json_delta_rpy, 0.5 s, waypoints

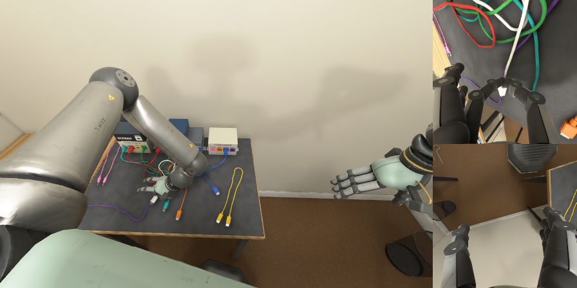R 425 -331 275, 0 0 -100, 0 100 0, 126, tips 0 -75 145, 23 74 147, 0 74 147, -23 74 147. L 365 338 33, -5 58 -81, -2 -81 -58, 0, tips 0 7 146, 23 -77 145, 0 -5 148, -23 -78 145. Base. Camera 131 18 702, 64 17 -75, 25 -97 0

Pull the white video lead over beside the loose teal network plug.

{"right": {"position": {"x": -0.4, "y": 0.3, "z": 0.0}, "rotation": {"roll": -0.1, "pitch": 0.0, "yaw": 0.0}, "index": {"index_x": 0.0, "index_y": -0.1, "index_z": 0.0}, "middle": {"middle_x": 0.0, "middle_y": -0.1, "middle_z": 0.0}, "ring": {"ring_x": 0.0, "ring_y": -0.1, "ring_z": 0.0}}, "left": {"position": {"x": -0.7, "y": 0.8, "z": -7.3}, "rotation": {"roll": -0.1, "pitch": -0.1, "yaw": 0.2}, "thumb": {"thumb_x": 0.0, "thumb_y": -13.3, "thumb_z": -6.4}, "index": {"index_x": 0.0, "index_y": -0.6, "index_z": -0.2}, "middle": {"middle_x": 0.0, "middle_y": 19.5, "middle_z": -10.5}, "ring": {"ring_x": 0.0, "ring_y": 0.4, "ring_z": 0.2}}, "base": {"forward": 0.0, "left": -0.1, "turn_left": 0.0}}
